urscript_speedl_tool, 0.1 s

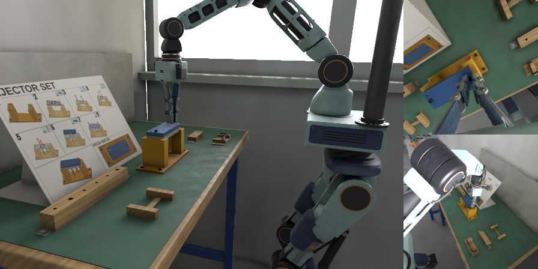R -97 210 994, 0 100 0, 55 0 84, 8. Base. Camera 346, 0 26 97, 100 -2 0

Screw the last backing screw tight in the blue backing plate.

speedl(in_tool([0.000, 0.000, 0.000, 0.01, -0.01, 2.10]), a=5)
rq_move(255)
set_base([0.000, 0.000, 0.00])
